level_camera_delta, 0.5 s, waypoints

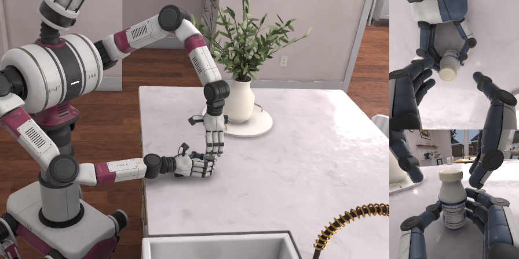R 137 987 1457, 92 9 38, 37 2 -93, 32, tips 0 -27 145, 23 26 146, 0 23 146, -23 24 146. L 139 924 1469, 1 100 -1, -18 1 98, 77, tips 0 45 145, 23 -45 146, 0 -49 146, -23 -44 147. Camera 1032, 4 50 86, 100 -8 0

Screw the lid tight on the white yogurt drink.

R500500500500500500485t500527490i500483496m500486496r500486496 L501500496501431501495t500500500i500500500m500504500r500500500
